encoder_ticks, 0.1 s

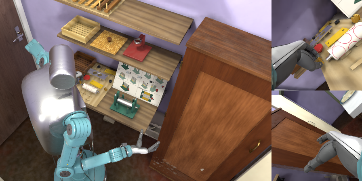R joints -26 3 24 132 40 -24 85, 395 -348 312, 87 48 14, 50 -81 -31, 96, tips 15 -12 123, 21 106 124, 4 106 125. L joints -36 74 -27 115 -25 -53 121, 244 463 42, 12 7 -99, -85 -51 -14, 14, tips 15 -32 124, 21 -62 124, 4 -61 125. Torso joints 487. Base. Camera -79 -838 1534, 36 53 -77, 87 -48 8
1748,2088,2323,3553,2506,1776,3014,96,15,-12,123,21,106,124,4,106,125,1639,2895,1741,3352,1764,1449,3427,14,15,-32,124,21,-62,124,4,-61,125,487,0,0,2048

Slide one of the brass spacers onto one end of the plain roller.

1748,2088,2324,3553,2507,1777,3014,96,15,-12,123,21,106,124,4,106,125,1580,3003,1770,3443,1762,1414,3481,0,17,-52,117,20,-49,120,4,-54,122,487,0,0,2048
